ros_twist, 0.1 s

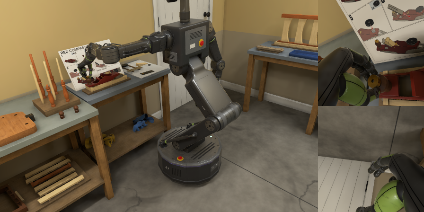R 181 -361 435, 81 -59 4, 15 13 -98, 70, tips 15 5 124, 24 89 125, 6 90 126, -10 40 66, -22 39 60. L 448 517 875, -2 1 -100, -90 -43 1, 18, tips 15 -31 124, 24 -66 126, 6 -63 125, -10 -41 57, -21 -41 52. Base. Camera -1033 1173 1443, 67 -57 -48, -68 -73 -7

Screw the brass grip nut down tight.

right_twist: {linear: {x: 0.000, y: 0.000, z: 0.000}, angular: {x: 0.00, y: 0.00, z: 0.00}}
right_gripper: {position: 0.070}
right_thumb: {thumb_x: 0.000, thumb_y: 0.000, thumb_z: 0.000}
right_index: {index_x: 0.000, index_y: 0.000, index_z: 0.000}
right_middle: {middle_x: 0.000, middle_y: 0.000, middle_z: 0.000}
right_ring: {ring_x: 0.000, ring_y: 0.000, ring_z: 0.000}
right_little: {little_x: 0.000, little_y: 0.000, little_z: 0.000}
left_twist: {linear: {x: -0.003, y: 0.004, z: 0.004}, angular: {x: -0.04, y: 0.02, z: -1.47}}
left_gripper: {position: 0.003}
left_thumb: {thumb_x: 0.000, thumb_y: 0.000, thumb_z: 0.000}
left_index: {index_x: 0.000, index_y: 0.000, index_z: 0.000}
left_middle: {middle_x: 0.000, middle_y: 0.000, middle_z: 0.000}
left_ring: {ring_x: 0.000, ring_y: 0.000, ring_z: 0.000}
left_little: {little_x: -0.003, little_y: -0.009, little_z: -0.007}
cmd_vel: {linear: {x: 0.000, y: 0.000}, angular: {z: 0.00}}
